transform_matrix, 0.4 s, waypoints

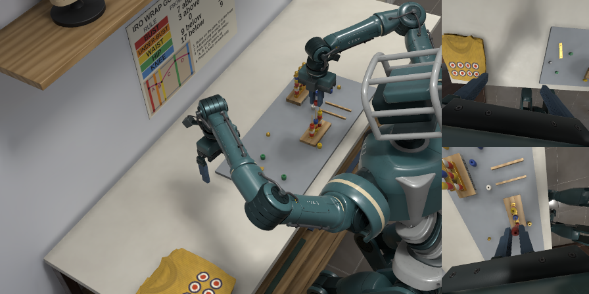R 417 -125 966, 1 0 -100, -99 -15 -1, 16. L 390 342 1087, 0 0 -100, 0 -100 0, 110. Base. Camera -439 1055 2289, 52 -46 -72, -73 -68 -10
right matrix: 0.151 -0.988 0.006 0.417 -0.988 -0.151 -0.001 -0.125 0.002 -0.006 -1.000 0.966; gripper: 0.016
left matrix: 1.000 0.001 0.001 0.390 0.001 -1.000 0.000 0.342 0.001 0.000 -1.000 1.087; gripper: 0.110
base: 0.000 0.000 0.000

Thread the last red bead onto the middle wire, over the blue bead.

right matrix: 0.152 -0.988 0.006 0.417 -0.988 -0.152 0.000 -0.125 0.001 -0.006 -1.000 0.953; gripper: 0.000
